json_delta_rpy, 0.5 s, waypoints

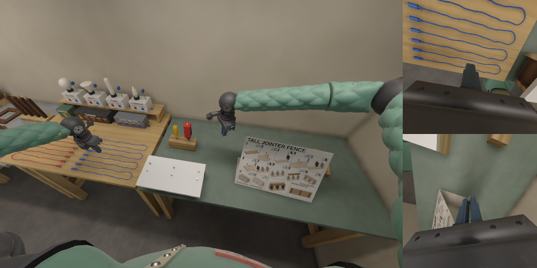R 706 -76 273, 5 -1 -100, 92 39 4, 6. L 608 616 183, 9 -1 -100, -11 -99 0, 0. Base. Camera 144 12 871, 67 4 -74, 7 -100 0

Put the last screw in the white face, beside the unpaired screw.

{"right": {"position": {"x": -72.3, "y": 168.1, "z": -31.3}, "rotation": {"roll": 0.1, "pitch": -0.8, "yaw": 0.0}, "grip": 0.00}, "left": {"position": {"x": -0.2, "y": -0.5, "z": 0.0}}, "base": {"forward": -0.1, "left": -0.1, "turn_left": 0.0}}
